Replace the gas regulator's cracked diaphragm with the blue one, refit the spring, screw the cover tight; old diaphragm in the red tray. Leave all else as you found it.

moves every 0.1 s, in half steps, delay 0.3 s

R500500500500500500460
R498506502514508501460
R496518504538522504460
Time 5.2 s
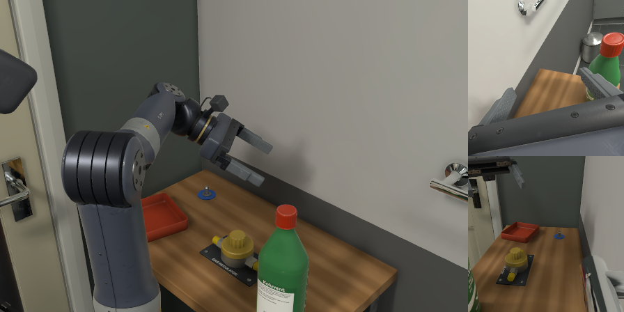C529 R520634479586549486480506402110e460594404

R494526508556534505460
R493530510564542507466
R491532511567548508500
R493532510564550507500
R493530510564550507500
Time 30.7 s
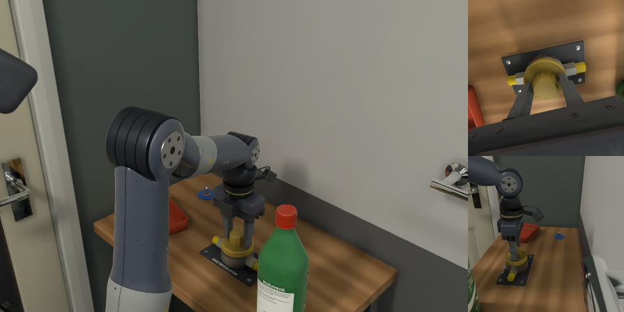C529 R506692493500600500577500436045e470596426

R500498500500608500500
R500498500500610500500
R500500498500608500500
R500500498500608500500
R502498498498612500500
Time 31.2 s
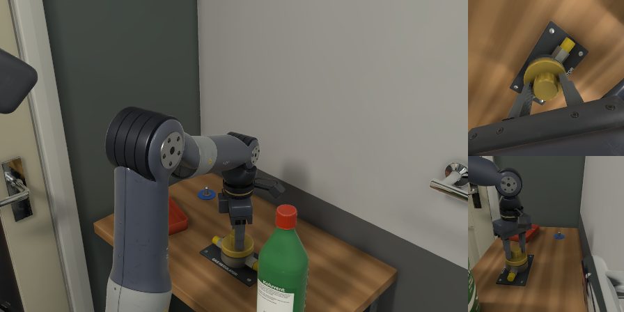C529 R506692493500600500502500400045e470596426

R502498500498610500500
R500500500500608500500
R500500498500608500500
R500498498500610500500
R500498498500610500500
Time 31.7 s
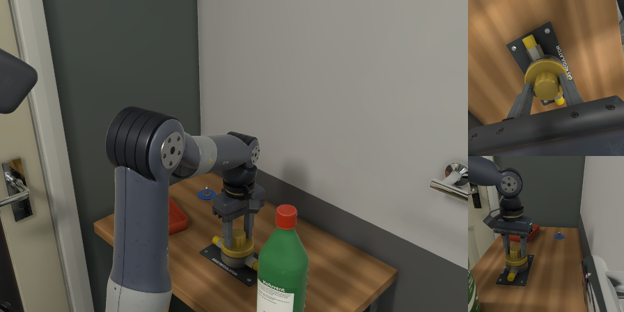C529 R507692493500600500414500448045e470596426

R500500498500610500500
R500500500500610500500
R500500500500610500500
R500498498500612500500
R500498498500612502500
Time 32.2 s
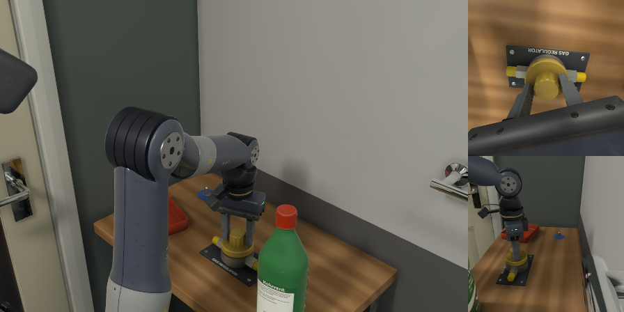C529 R506692493500600500412500547045e470596426

R500500498500608502500
R502500500500610500500
R502498500500610500500
R500498498500608500500
R500500498498610500500
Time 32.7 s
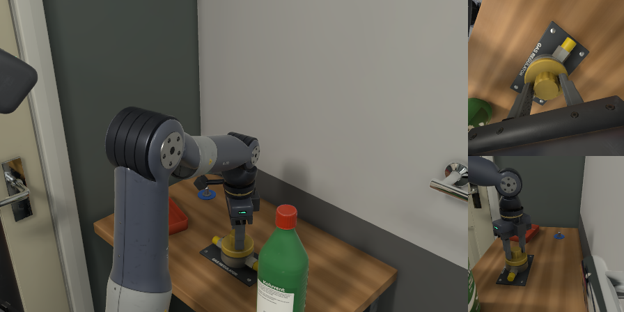C529 R506692493500600500498500600045e470596426

R500500498498610500500
R500500500500610500500
R500498498500600500500
R500498498500560500500
R500498500500522500500
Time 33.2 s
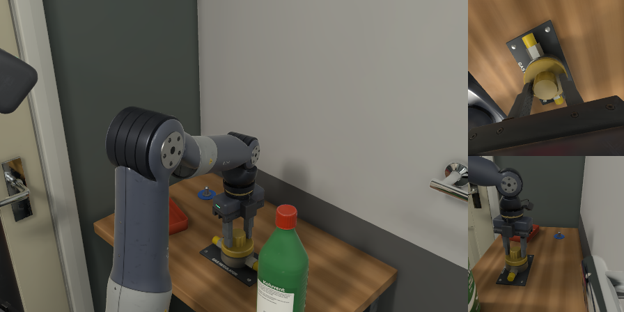C529 R506692493500600500585500552045e470596426

R500500500
R500500498500500500460
R500500498500500500460
R502498498500500500460
R502500500500498500463
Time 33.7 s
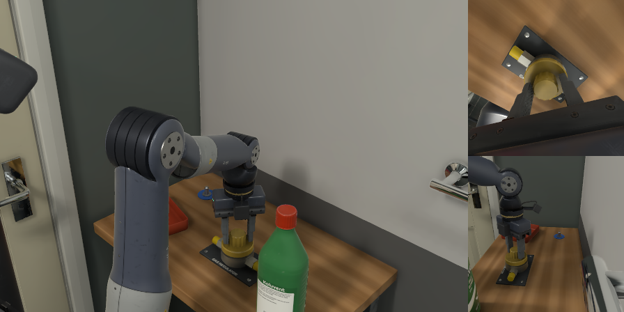C529 R506692493500600500599500517045e470596426

hold
hold
R502494500
R502492500500492500500
R502490500500454500500
R502490500502412500500
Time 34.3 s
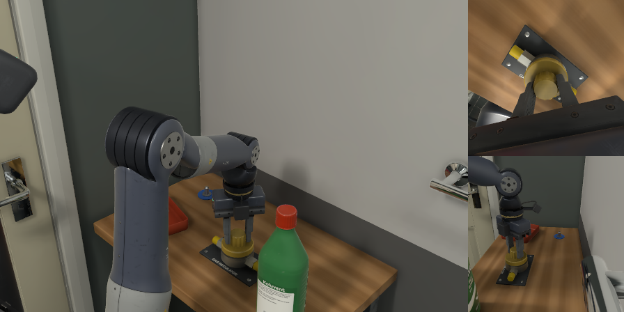C529 R506692493500600500598500518036e470596426

R502490500502394500500
R500490498502392500500
R500490498502390500500
R500490498500388500500
R500492498500390500500
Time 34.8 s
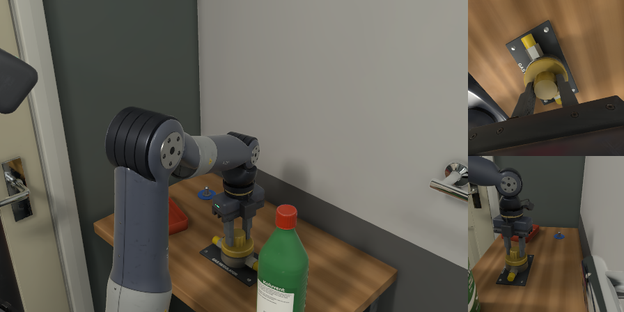C529 R506692493500600500568500574036e470596426

R500492498500390500500
R500492498500392500500
R500492498502388500500
R500492496502388500500
R500494496500390500500
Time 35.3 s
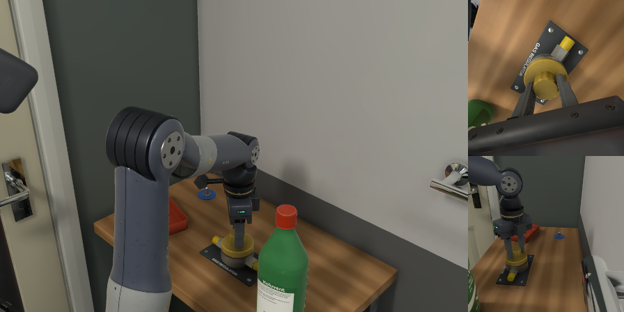C529 R506692493500600500481500598036e470596426

R500500498498392500500
R500500498500390500500
R500500498500390500500
R500500498500392500500
R500500500500390500500
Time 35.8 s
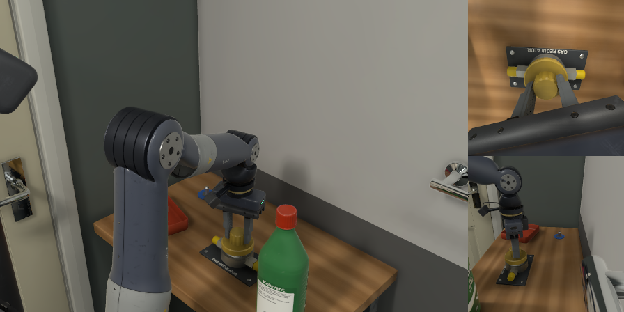C529 R506691493500600500405500532036e470595426

R500500498502388500500
R500498498502390500500
R502498498500390500500
R502498500500392500500
R500500500500390500500
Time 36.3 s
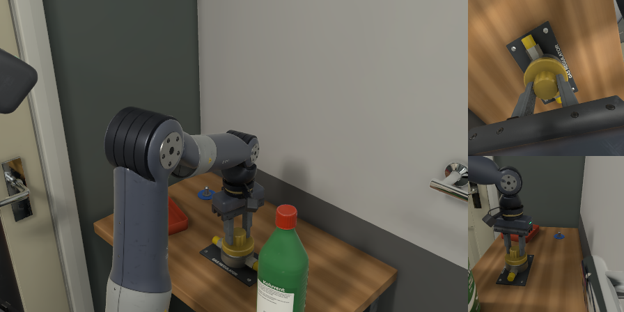C529 R506691493500600500425500434036e470595426

R500498498500390500500
R500498498500388500500
R500498498502392500500
R500500498502400500500
R500500498500438500500
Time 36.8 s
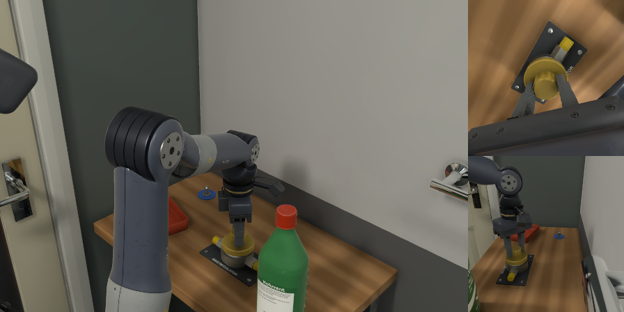C529 R506691493500600500519500402036e470596426

hold
hold
hold
R502484500
R502468500
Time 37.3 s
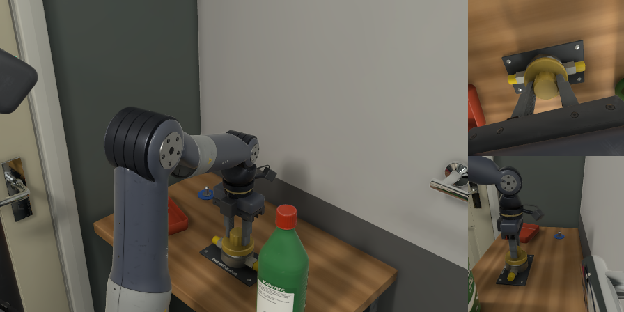C529 R506691493500600500577500437036e470595426

R500458498
R502456502
R519462521500502500500
R540472542500506500500
R555486559500506502500
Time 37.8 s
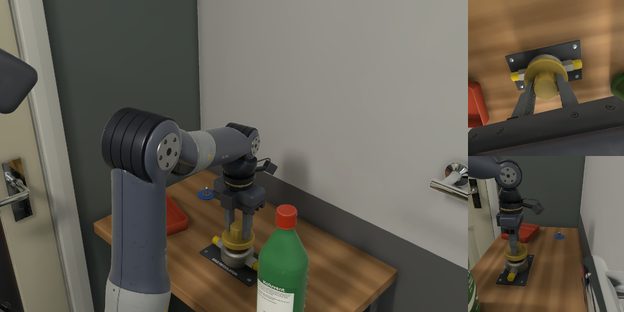C529 R507686493500600500577500436036e469595424

R560502565500506500500
R555530561500506500500
R545554550502508500500
R530568532502508498500
R515570515502506498500
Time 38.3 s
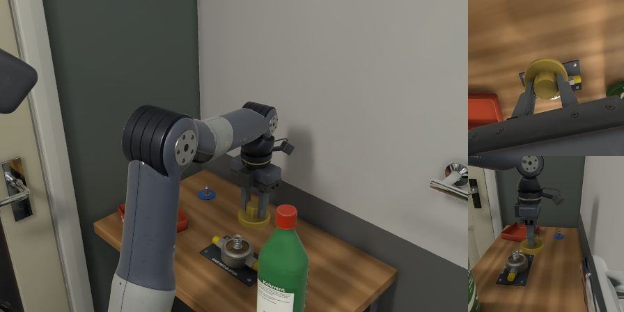C529 R517680505500600499574500433036e476599435

R506556504
R502538500
R500518498
R500504498500502500500
hold
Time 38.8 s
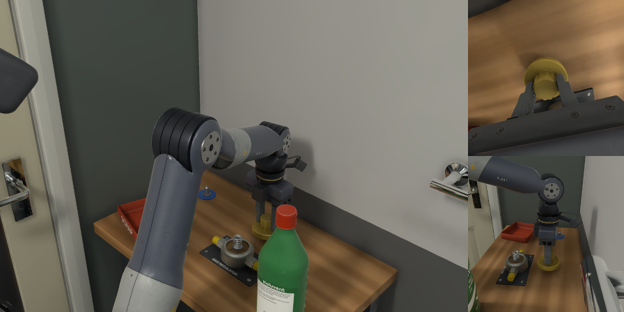C529 R525698513500600500571500429036e484605447

R500498498500500500500
hold
R498504498
R498510498
R500514498
R500512498
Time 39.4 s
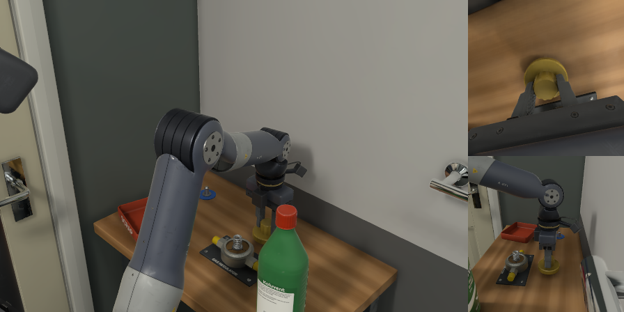C529 R525699513500600500570500429036e485606447

R500508498
hold
hold
R500504498500500500513
hold
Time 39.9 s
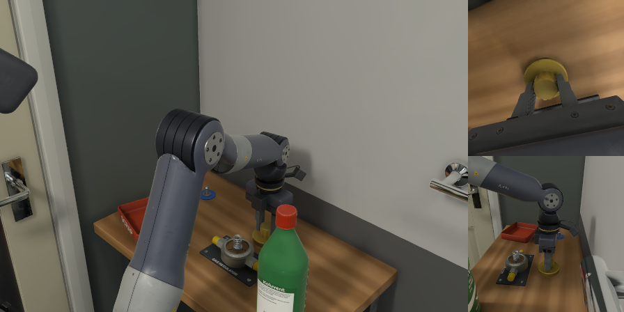C529 R525702513500600500570500429036e485606448

hold
hold
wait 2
R500470498
R500442498502500498489
R498438496509504489500
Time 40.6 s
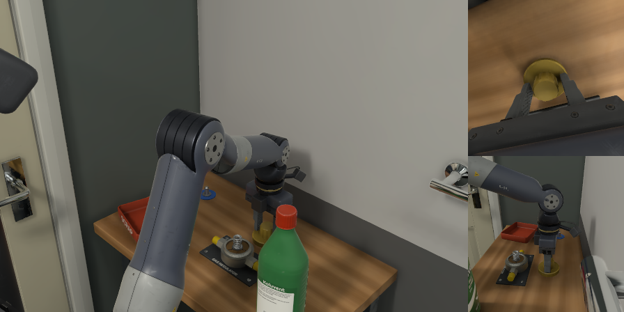C529 R525703513500600500570500429049e485606448

R496444494519508479500
R487452485523510473500
R479462475521510473500
R468472466521510473500
R459478454521510473500
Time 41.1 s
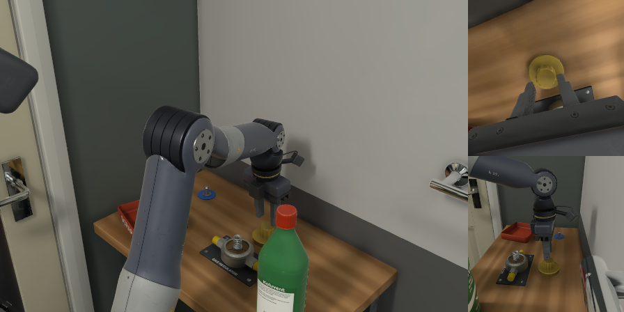C529 R524689512511599509567499426038e476599437

R447486443521510473500
R441494437521510473500
R445502441519510473500
R453506448519510475500
R470510466519510475500
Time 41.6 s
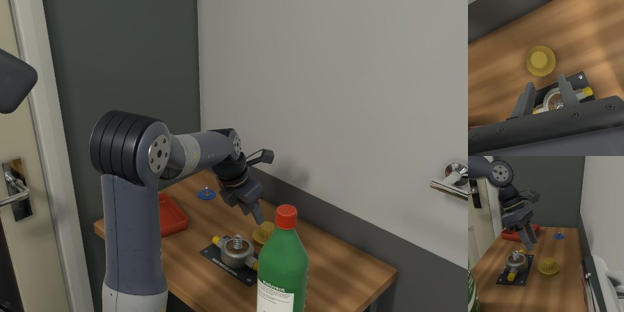C529 R514683502536590524560498420038e464594417

R487514481519508477500
R496510492513506485500
hold
hold
hold
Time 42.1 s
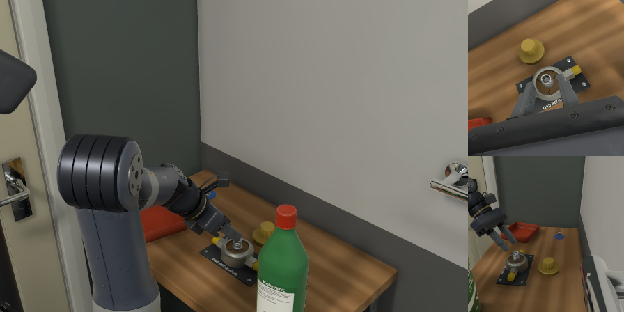C529 R503685491560571536552500415038e460594402

hold
hold
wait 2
R508512506
R515522509
R517528511
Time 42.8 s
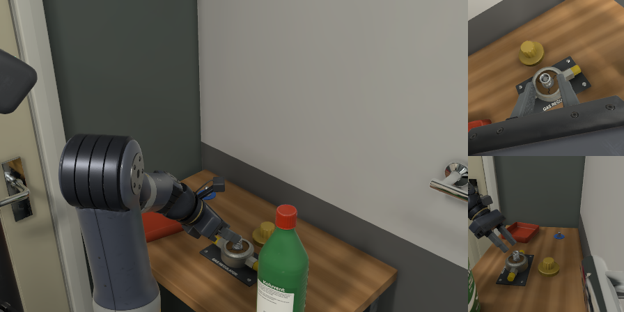C529 R503685491561571536551500414038e460594402

R515526509
R514524507
R512520505
R506512504
hold
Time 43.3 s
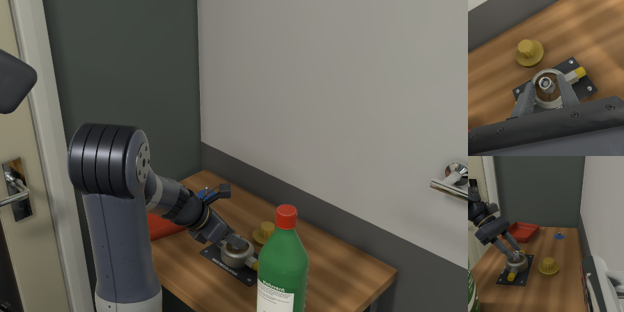C529 R507692493561571536551500414038e461593409

hold
R500500498500500500462
hold
hold
R502498500
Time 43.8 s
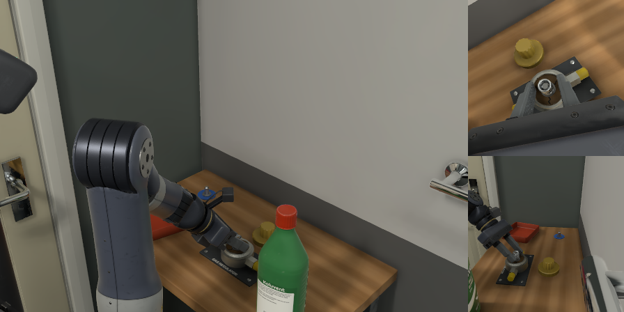C529 R508694494561570537551500414038e461594413

hold
hold
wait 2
R500486500
R500472500
R500462500
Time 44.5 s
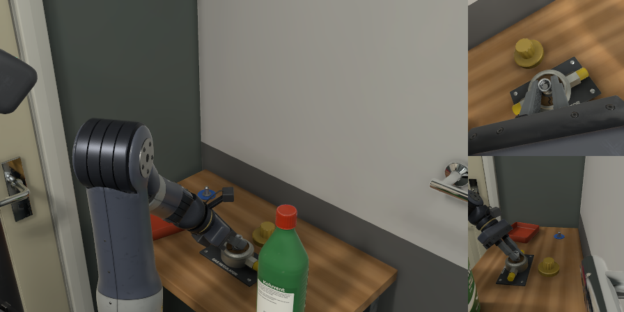C529 R508694494561570536551500414019e461594413

R500460506500498500500
R496464536500494500500
R490472573500490500500
R485486597500490500500
R484498605500490500500
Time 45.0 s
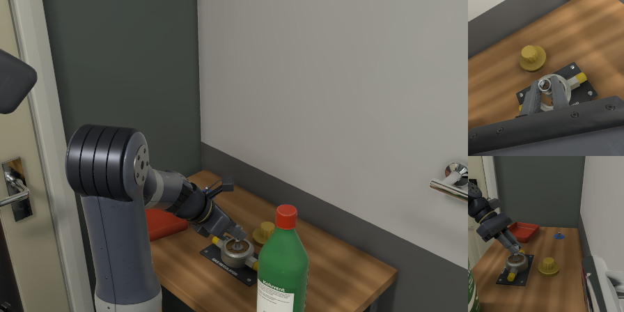C529 R508686495561571537552500415019e460593407

R484514607500490500500
R483530599502488500500
R486554579502486500500
R491574555502488500500
R496568528502490502500
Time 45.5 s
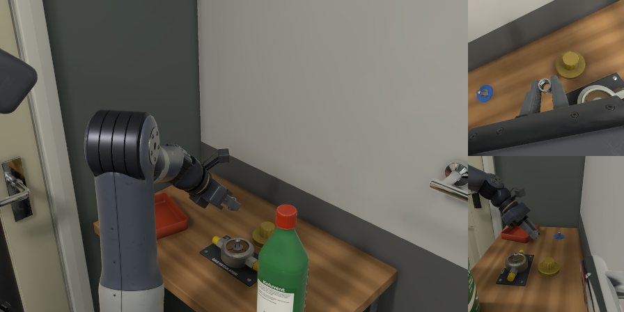C529 R504684520557571541559499419019e463595426

R496550508
R500524498500496500500
hold
R500500498500500500500
hold
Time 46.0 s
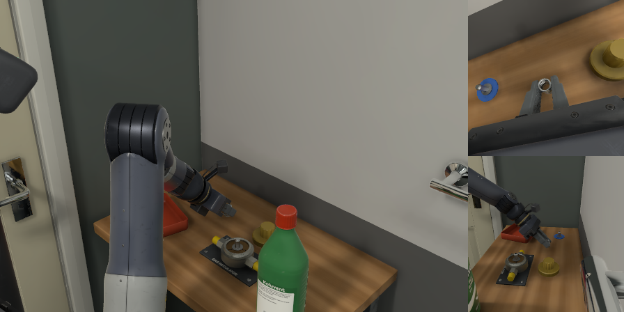C529 R501700534553571547566500425019e464601444

hold
R502504498
R502510498
R502514498
R500512498
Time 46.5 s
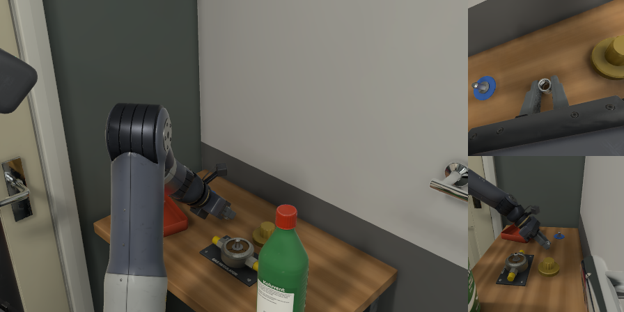C529 R501701534553571547567500426019e464601445

hold
hold
hold
hold
R502500498500500500515
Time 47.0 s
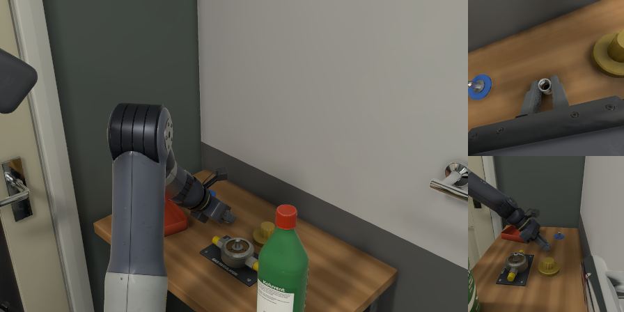C529 R501704534553571547567500426019e465602447

hold
hold
R500498498
hold
hold
hold
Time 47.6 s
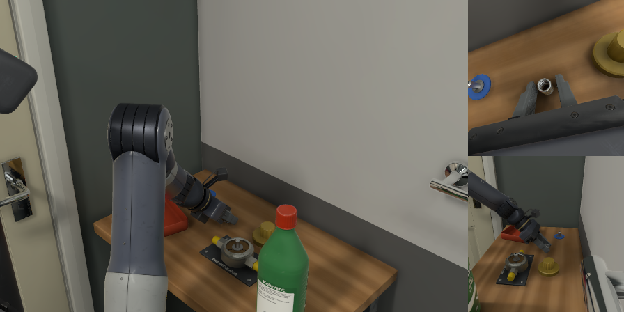C529 R501704534553571547567500426034e465602447

R502480498
R502458498
R502440492500504500500
R501432484500508500500
R502432464502510500500
R505436440502510500500
R506456422500510500500
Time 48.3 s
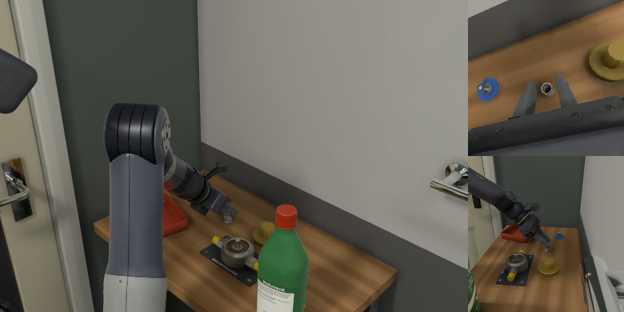C529 R502694532554571546565500424034e464599439

R505474410500510498500
R505490408500508498500
R505498406500508500500
R505504410500508500500
R506510418500508500500
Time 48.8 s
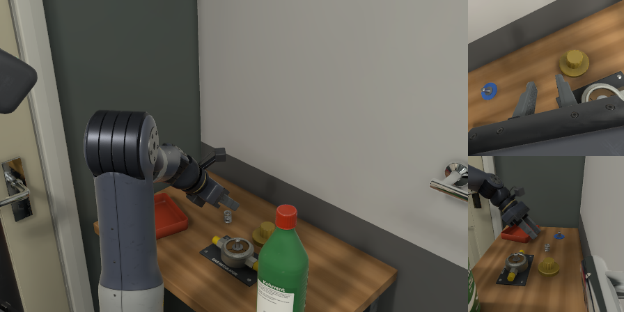C529 R502682516558570542559500419034e462594421

R505516440500508500500
R502518460500508500500
R501512482
hold
R502500500
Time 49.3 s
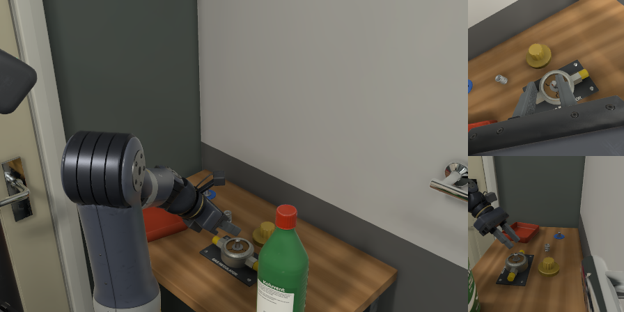C529 R503684494561570539553501415034e460594403

hold
R502502500500500500494
R506512504
R512522507
R517526509
R517526509
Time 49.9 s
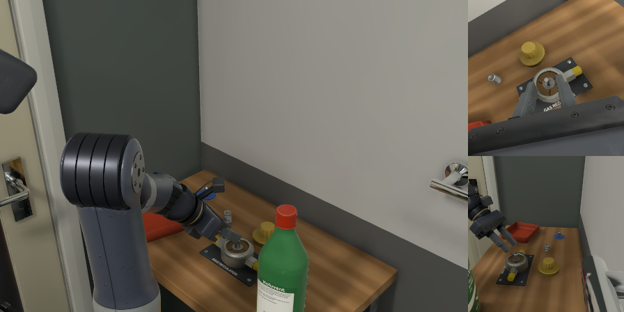C529 R504686491561569537552500414034e460594403

R512524507
R510520505
R506512504
hold
hold
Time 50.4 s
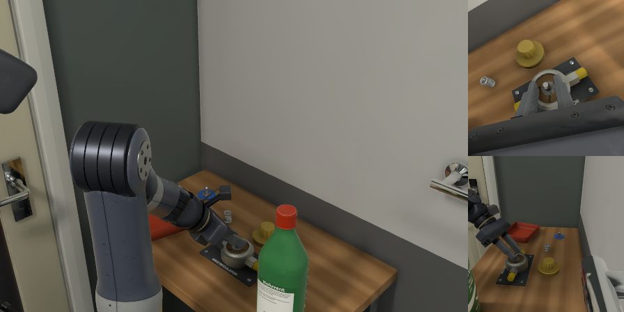C529 R507693494562569537552500414028e461593412

R502498498498500500472
hold
R500500498
hold
hold
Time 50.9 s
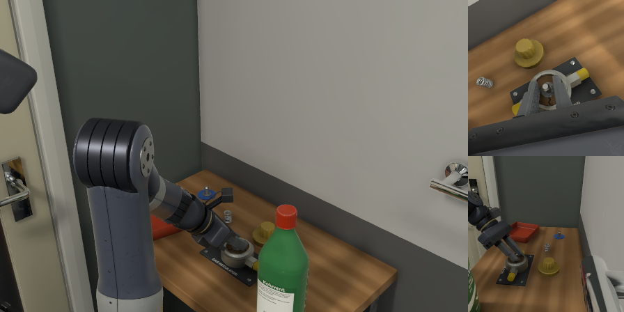C529 R508694494561570537552500414020e461594414

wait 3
R502484500
R498470504502498500500
R475468517502488500500
R450474535500478500500
R429484550500478500500
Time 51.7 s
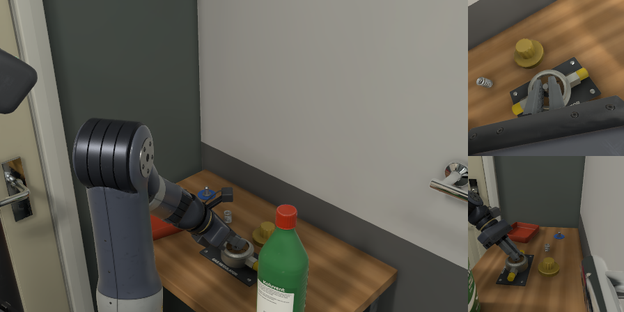C529 R508693494562570537552499414011e461593412

R415492559500482500500
R411498561500482500500
R409500561500478502500
R409500561500476502500
R407500561500476502500
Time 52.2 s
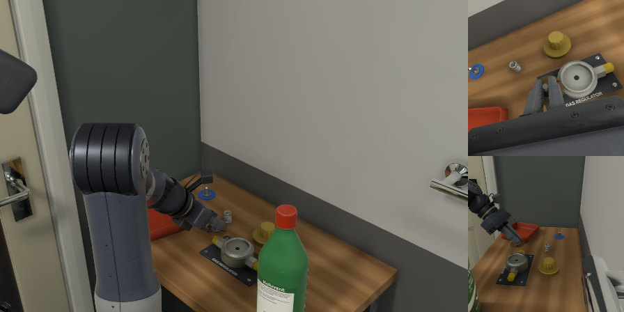C529 R493687505556569546564500423011e461593412

R409504561500478500500
R411510559502478500500
R419528554502474502500
R430544546500472502500
R457548526500478502500
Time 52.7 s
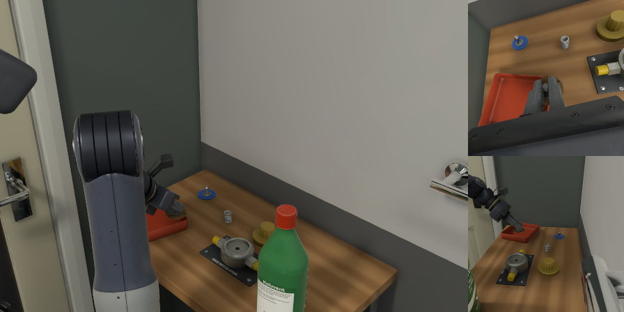C529 R465688523544570557580499440011e456595427

R481542511500484502500
R496524502
R502508498500496500500
hold
R502498498
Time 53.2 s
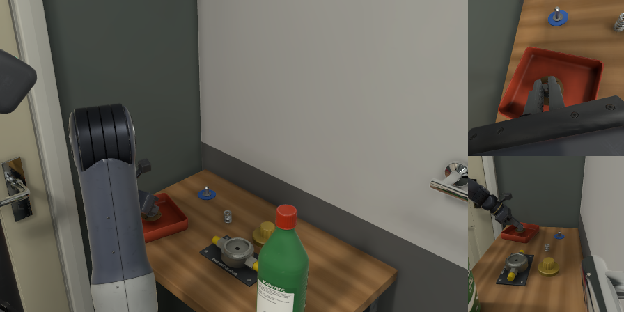C529 R451698532532570564590500456011e452598436

hold
hold
R502504498
R502512498
R502514500
R502512500
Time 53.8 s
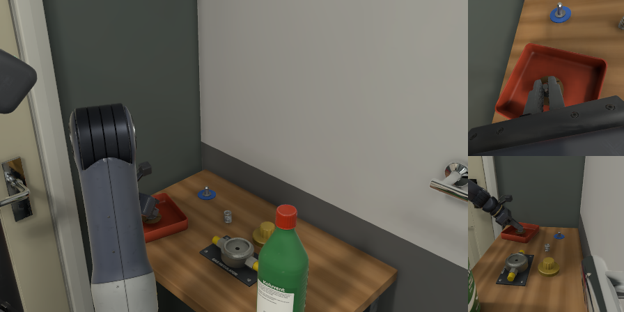C529 R451699532531570565590500457011e452598437

R502508498
hold
hold
R502502498500500500516
hold
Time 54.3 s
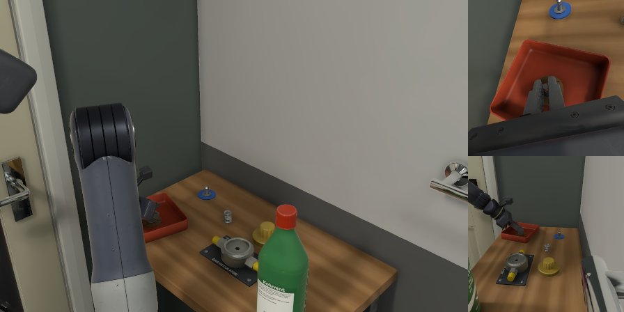C529 R451702532531570565590500457011e451599439

hold
hold
hold
hold
hold
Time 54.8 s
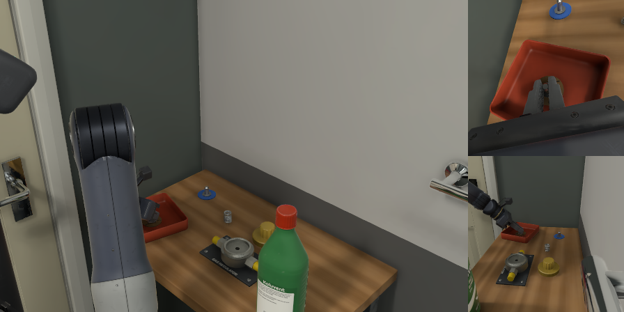C529 R451702532531569565590500457011e451599439

hold
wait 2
R500478498
R504460502500502500513
R521452517500508500500
R542456534500514500500
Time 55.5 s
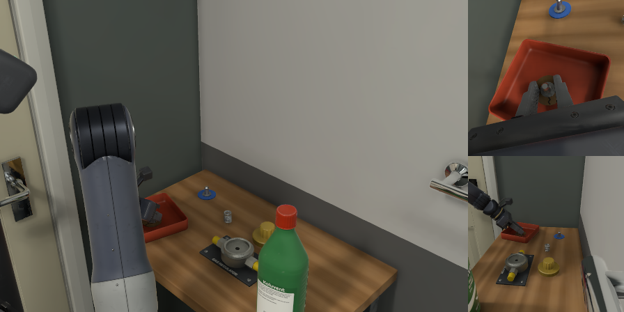C529 R451702532531570565590500457027e451599439

R559468551502516500500
R569484560502514500500
R574494564502512500500
R574498564502510498500
R571502562502510498500
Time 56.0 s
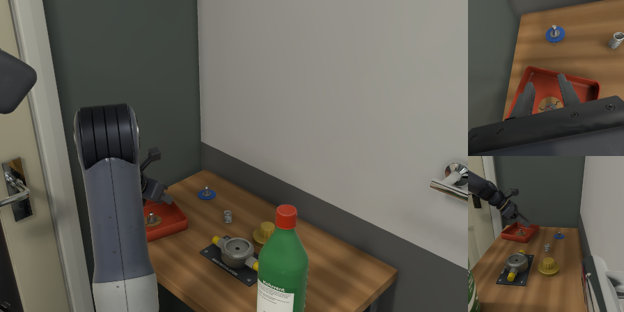C529 R459692539536569562586500449040e454598438

R567508558502510500500
R552514541502512500500
R533516524502512500500
R515510509
R506502500500502498500
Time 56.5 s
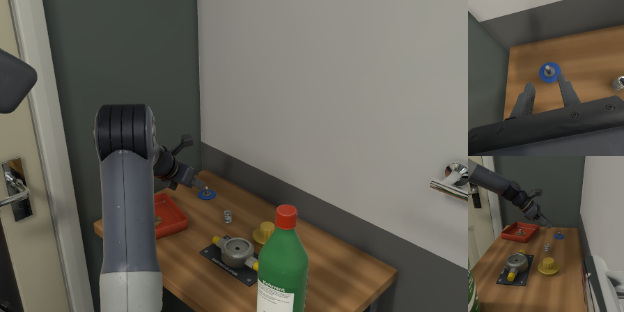C529 R479692557543569558581500441040e458604452

hold
R500498498
R500500500500500500488
R504510504
R509520510
